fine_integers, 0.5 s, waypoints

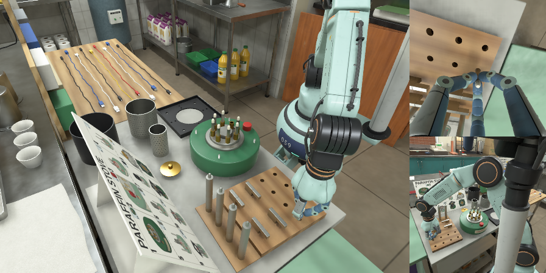R 366 291 57, 0 -1 -100, 31 95 -1, 5, tips 0 -10 146, 9 5 146, -10 5 146. Base. Camera 789 478 627, -43 -64 -64, -83 56 0
36634,29076,5675,-4930,-31006,125,469,0,-990,14551,886,491,14593,-971,519,14561,0,0,0

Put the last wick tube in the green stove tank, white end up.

36615,28559,8781,-5255,-30873,70,0,0,-43,14076,-378,-177,13790,215,-98,13828,9,7,-1
